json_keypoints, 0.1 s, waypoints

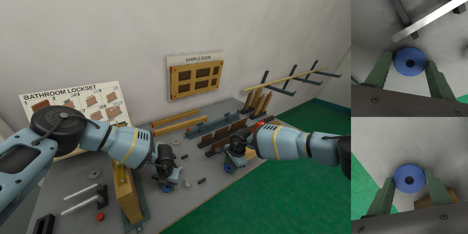R 541 -266 839, 0 0 -100, 96 27 1, 48. L 435 54 839, 0 -1 -100, -23 -97 1, 53. Base. Head 2 35. Camera 139 3 1430, 82 3 -57, 3 -100 0
{"right": {"points": [540.3, -266.6, 959.3, 508.0, -275.4, 839.1, 573.5, -256.8, 839.5]}, "left": {"points": [435.1, 54.6, 959.0, 426.8, 18.3, 839.2, 443.3, 89.5, 838.8]}, "base": [0.0, 0.0, 0.000], "head": [0.034, 0.603]}

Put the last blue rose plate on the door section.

{"right": {"points": [540.4, -267.0, 959.1, 512.8, -274.5, 838.9, 569.3, -258.0, 839.3]}, "left": {"points": [434.8, 55.1, 959.7, 431.6, 39.5, 839.9, 438.3, 67.8, 839.6]}, "base": [0.1, 0.0, 0.000], "head": [0.037, 0.590]}
